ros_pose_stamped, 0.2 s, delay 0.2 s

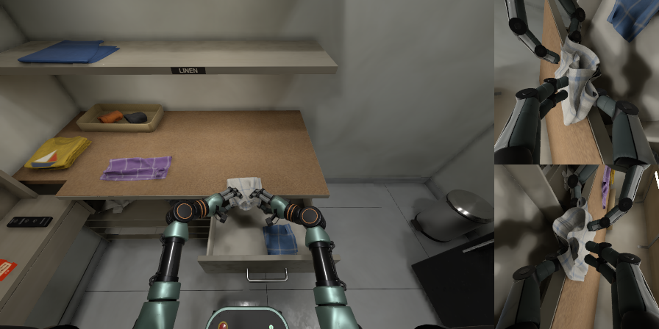R 522 -34 824, 56 73 -39, 27 28 92, 24, tips 0 -21 145, 12 21 146, -12 19 147. L 525 44 821, 53 -69 -49, -36 34 -87, 22, tips 0 20 146, 12 -18 147, -12 -21 147. Base. Head 0 48. Camera 131 0 1465, 67 0 -74, 0 -100 0
right_pose: {position: {x: 0.5223, y: -0.0341, z: 0.8236}, orientation: {x: 0.284, y: 0.783, z: 0.527, w: 0.167}}
right_gripper: {position: 0.0242}
right_thumb: {thumb_x: 0.0000, thumb_y: -0.0212, thumb_z: 0.1454}
right_index: {index_x: 0.0115, index_y: 0.0209, index_z: 0.1464}
right_middle: {middle_x: -0.0115, middle_y: 0.0192, middle_z: 0.1469}
left_pose: {position: {x: 0.5249, y: 0.0435, z: 0.8211}, orientation: {x: -0.310, y: 0.804, z: -0.486, w: 0.145}}
left_gripper: {position: 0.0224}
left_thumb: {thumb_x: 0.0000, thumb_y: 0.0199, thumb_z: 0.1458}
left_index: {index_x: 0.0115, index_y: -0.0184, index_z: 0.1470}
left_middle: {middle_x: -0.0115, middle_y: -0.0208, middle_z: 0.1467}
base: {forward: 0.0000, left: 0.0000, turn_left: 0.000}
head: {pan: -0.001, tilt: 0.837}

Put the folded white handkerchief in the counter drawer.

right_pose: {position: {x: 0.5214, y: -0.0355, z: 0.8176}, orientation: {x: 0.285, y: 0.789, z: 0.520, w: 0.159}}
right_gripper: {position: 0.0087}
right_thumb: {thumb_x: 0.0000, thumb_y: -0.0132, thumb_z: 0.1454}
right_index: {index_x: 0.0115, index_y: 0.0131, index_z: 0.1465}
right_middle: {middle_x: -0.0115, middle_y: 0.0097, middle_z: 0.1469}
left_pose: {position: {x: 0.5233, y: 0.0451, z: 0.8155}, orientation: {x: -0.315, y: 0.812, z: -0.473, w: 0.134}}
left_gripper: {position: 0.0054}
left_thumb: {thumb_x: 0.0000, thumb_y: 0.0103, thumb_z: 0.1459}
left_index: {index_x: 0.0115, index_y: -0.0090, index_z: 0.1471}
left_middle: {middle_x: -0.0115, middle_y: -0.0129, middle_z: 0.1468}
base: {forward: 0.0000, left: -0.0002, turn_left: 0.000}
